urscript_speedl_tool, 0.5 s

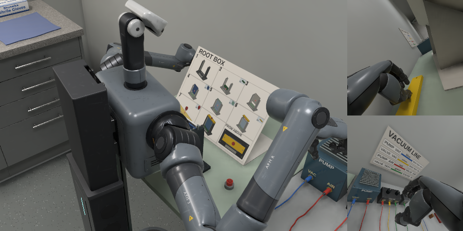R 388 628 683, 23 97 4, 96 -24 13, 54, tips 17 11 124, 27 81 125, 6 82 125, -13 40 66. L 205 910 1441, 44 82 -36, -73 56 39, 12, tips 17 -32 123, 25 -61 124, 6 -61 124, -13 -40 67. Base. Camera 943, 0 60 80, 100 0 0

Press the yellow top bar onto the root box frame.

speedl(in_tool([0.000, 0.000, 0.000, 0.00, 0.00, 0.00]), a=5) # right
rq_move(111) # right
set_thumb([0.000, 0.000, 0.000]) # right
set_index([0.000, 0.000, 0.000]) # right
set_middle([0.000, 0.000, 0.000]) # right
set_ring([0.000, 0.000, 0.000]) # right
speedl(in_tool([-0.030, 0.079, -0.057, 0.01, -0.02, -0.02]), a=5) # left
rq_move(207) # left
set_thumb([0.000, 0.000, 0.000]) # left
set_index([0.000, 0.000, 0.000]) # left
set_middle([0.000, 0.000, 0.000]) # left
set_ring([0.000, 0.000, 0.000]) # left
set_base([0.000, 0.000, 0.000])
